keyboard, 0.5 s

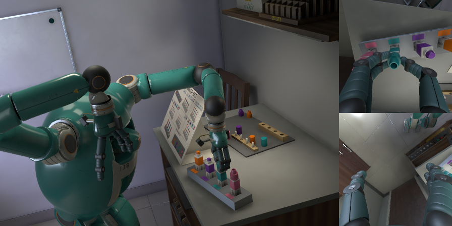R -222 486 920, 0 100 0, 38 0 93, 126, tips 0 -75 146, 12 74 147, -12 74 147. L 85 718 1213, -1 100 -1, -30 1 95, 17, tips 0 17 145, 12 -18 146, -12 -17 146. Base. Camera 832, -5 37 93, 99 14 0

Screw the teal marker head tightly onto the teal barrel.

L> r1 q6 z10 thumb 0 25 9 index 0 -23 6 middle 0 -22 6
